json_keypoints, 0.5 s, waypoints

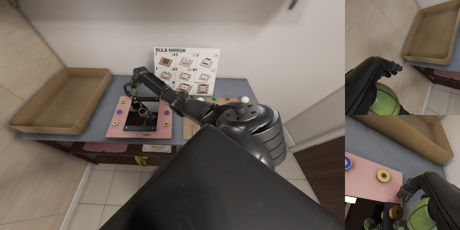R 665 -244 44, 0 -1 -100, 91 41 0, 38, tips 9 18 124, 24 71 125, 7 70 125, -10 40 66, -21 39 60. L 442 273 450, 0 0 -100, -100 0 0, 96, tips 15 12 123, 21 -106 124, 4 -106 125, -13 -107 122, -28 -104 102. Base. Head -44 55. Camera 76 -50 618, 41 -40 -82, -69 -72 0
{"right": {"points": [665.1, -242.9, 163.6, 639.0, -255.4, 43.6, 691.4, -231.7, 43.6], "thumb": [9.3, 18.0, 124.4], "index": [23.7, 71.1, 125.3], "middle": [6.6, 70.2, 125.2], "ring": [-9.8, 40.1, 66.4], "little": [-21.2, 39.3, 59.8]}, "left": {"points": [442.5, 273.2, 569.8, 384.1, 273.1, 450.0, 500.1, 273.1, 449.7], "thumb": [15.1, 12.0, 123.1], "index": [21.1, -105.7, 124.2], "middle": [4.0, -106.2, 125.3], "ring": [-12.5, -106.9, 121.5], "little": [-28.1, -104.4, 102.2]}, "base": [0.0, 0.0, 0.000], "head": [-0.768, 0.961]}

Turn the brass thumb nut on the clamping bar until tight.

{"right": {"points": [643.0, -257.5, 164.0, 619.2, -268.6, 43.9, 667.5, -246.8, 44.0], "thumb": [15.0, 22.5, 124.3], "index": [23.3, 70.5, 125.6], "middle": [6.0, 70.9, 125.3], "ring": [-9.8, 40.2, 66.7], "little": [-21.4, 39.5, 59.4]}, "left": {"points": [441.5, 274.5, 569.9, 383.4, 274.3, 450.0, 499.4, 274.3, 449.8]}, "base": [0.0, 0.2, 0.002], "head": [-0.765, 0.961]}
